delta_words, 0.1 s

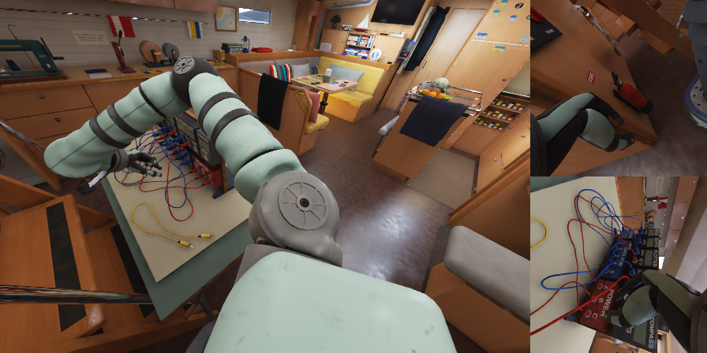R -302 379 422, 60 76 25, -37 -1 93, 10, tips 13 23 104, 13 56 105, 6 36 62. L -192 879 -379, 0 100 0, 89 0 -46, 13, tips 13 -21 105, 13 -57 105, 5 -37 62. Base. Head -72 40. Camera 1417, 6 66 75, 100 -8 0

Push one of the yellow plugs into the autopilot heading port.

R right 24 down 22 near 36 cw 10 tipright 1t500500500i499500500 L right 0t500500500i500500500m500500500 B500500500
